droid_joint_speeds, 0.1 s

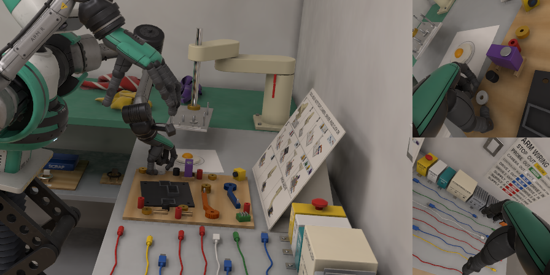R joints -29 93 87 96 92 -103 9, 396 -473 389, 0 0 -100, 100 0 0, 96, tips 15 -12 123, 21 106 124, 4 106 125, -13 107 122, -28 104 102. L joints 111 43 -121 134 -117 100 -28, 370 180 7, -1 0 -100, -51 -86 1, 25, tips 16 -19 107, 16 -75 108, 7 -43 74, -10 -40 66, -21 -39 59. Torso joints 229. Base. Camera 566 -1638 713, -4 95 -31, 99 7 8

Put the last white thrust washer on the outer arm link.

[0.00, 0.00, 0.00, 0.00, 0.00, 0.00, 0.00, 0.00, 0.000, 0.000, 0.000, 0.000, 0.000, 0.000, 0.000, 0.000, 0.000, 0.000, 0.000, 0.000, 0.000, 0.000, 0.000, -0.04, -0.04, -0.01, -0.02, -0.02, 0.00, 0.04, 0.74, 0.000, 0.000, 0.000, 0.000, 0.000, 0.000, 0.000, 0.000, 0.000, 0.000, 0.000, 0.000, 0.000, 0.000, 0.000, 0.000, 0.000, 0.000, 0.00]
